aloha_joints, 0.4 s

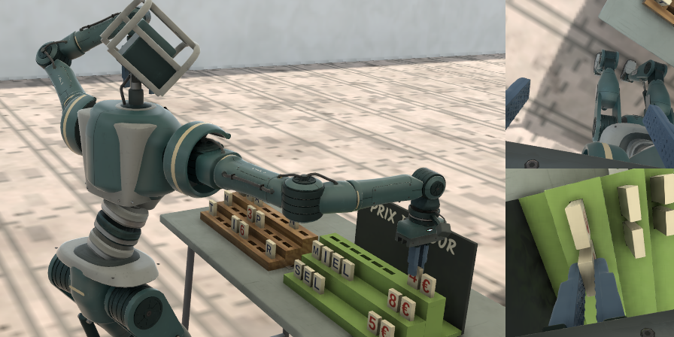R joints 96 98 -93 73 -91 93 -97, 290 -683 160, -1 0 -100, -95 30 1, 11. L joints 156 63 -107 116 136 -115 59, 268 277 434, 1 0 -100, 0 -100 0, 110. Torso joints 385. Base. Camera -1053 -1325 846, 72 62 -31, 66 -75 4
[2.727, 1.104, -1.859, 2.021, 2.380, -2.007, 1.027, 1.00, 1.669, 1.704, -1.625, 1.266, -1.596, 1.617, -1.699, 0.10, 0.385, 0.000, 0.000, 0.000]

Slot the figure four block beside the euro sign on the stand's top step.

[2.727, 1.105, -1.859, 2.021, 2.380, -2.007, 1.027, 1.00, 1.658, 1.705, -1.636, 1.267, -1.588, 1.596, -1.699, 0.00, 0.385, 0.000, 0.000, 0.000]
